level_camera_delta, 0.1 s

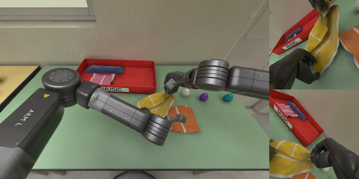R 157 376 334, -2 100 7, -26 -7 96, 0, tips 15 44 122, 21 57 125, 4 56 124, -12 53 122, -28 55 109. L 48 498 238, 0 100 2, 26 2 -96, 32, tips 15 -23 124, 21 -70 125, 4 -70 125, -12 -71 122, -27 -73 109. Base. Head 0 40. Camera 514, 0 74 68, 100 0 0

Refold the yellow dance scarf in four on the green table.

R500500500500500500500t501508497i500494498m500498499r500500500l500500500 L500505500500500500499t500500500i500500500m500500500r500500500l500499500 B500500500
